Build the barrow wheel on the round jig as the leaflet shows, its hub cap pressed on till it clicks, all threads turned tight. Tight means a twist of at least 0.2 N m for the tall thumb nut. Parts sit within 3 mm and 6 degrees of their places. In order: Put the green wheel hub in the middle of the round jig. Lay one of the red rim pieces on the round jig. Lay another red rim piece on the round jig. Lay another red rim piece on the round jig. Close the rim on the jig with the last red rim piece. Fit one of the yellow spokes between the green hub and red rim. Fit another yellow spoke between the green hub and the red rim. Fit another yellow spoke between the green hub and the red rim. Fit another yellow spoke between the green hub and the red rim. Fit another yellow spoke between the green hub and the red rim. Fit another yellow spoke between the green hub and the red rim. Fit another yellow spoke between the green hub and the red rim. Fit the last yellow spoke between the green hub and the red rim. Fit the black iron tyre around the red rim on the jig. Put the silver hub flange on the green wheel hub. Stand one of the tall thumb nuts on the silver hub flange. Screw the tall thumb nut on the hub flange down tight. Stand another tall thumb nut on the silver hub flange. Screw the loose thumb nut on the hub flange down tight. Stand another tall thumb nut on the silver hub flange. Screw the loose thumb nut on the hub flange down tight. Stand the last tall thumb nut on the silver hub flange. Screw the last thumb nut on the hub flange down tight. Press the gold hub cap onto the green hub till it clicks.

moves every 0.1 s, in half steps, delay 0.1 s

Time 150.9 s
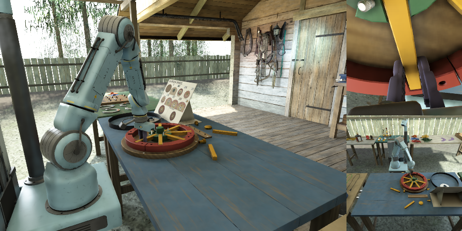C515 R458597486500600500576500435020e452479440

hold
R500494500
R498482501
R499462503500498500500
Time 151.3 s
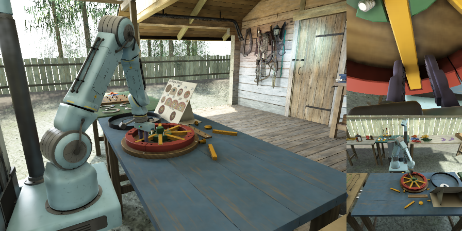C515 R458596486500600500576500435027e451478439

R506436504498494501500
R523428510496482501525
R552450518491464505500
R579476527486446508500
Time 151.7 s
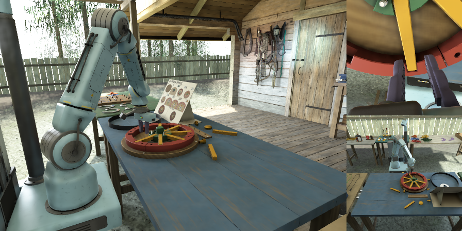C515 R462583488499600498582499443030e451475432

R597494535482434509500
R605502539481428507500
R611508538480426504500
R611508536478426500500
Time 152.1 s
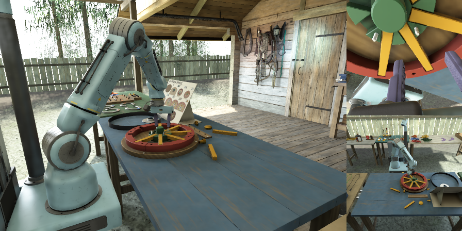C515 R483581496498599483600500490052e467487441

R611506538479426495500
R614506539480424493500
R614506539481424490500
R615504541482424488500
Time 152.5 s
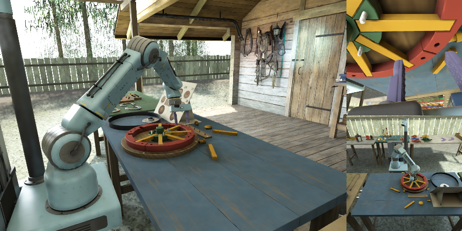C515 R508583504514595471589500545052e474500452

R616504545483424485500
R614504546487426484500
R612504546488424481500
R613504548492424479500
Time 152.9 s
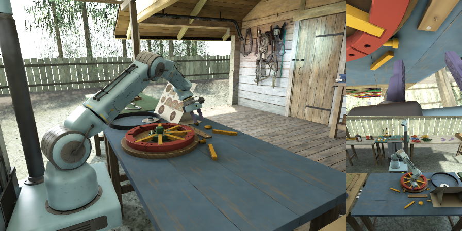C515 R530584513536590475557500582052e477509457

R613506548494426479500e539546496
R601510544496432480500
R577522537501446485500
R547530527503466490500
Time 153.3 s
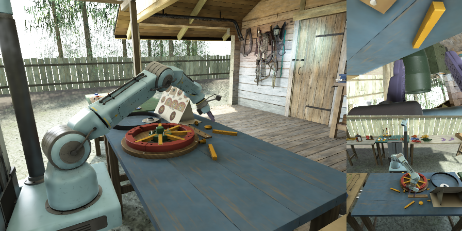C515 R554585523557582496507501600052e485520458

R523530515502482495500
R507520506
R499508503
hold
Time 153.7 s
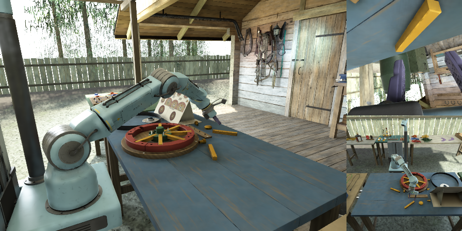C515 R561591526561579506491500600052e489525457

hold
R498500501
R500504500
R504512500
R509524501
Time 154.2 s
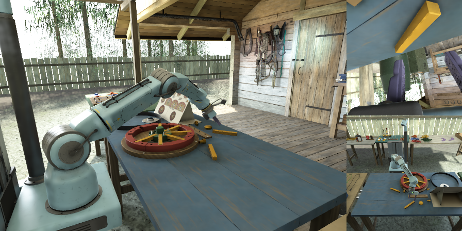C515 R561592526561579506491499600052e489526457

R511536502499500498500
R514544503
R513542506
R513536506500498500500
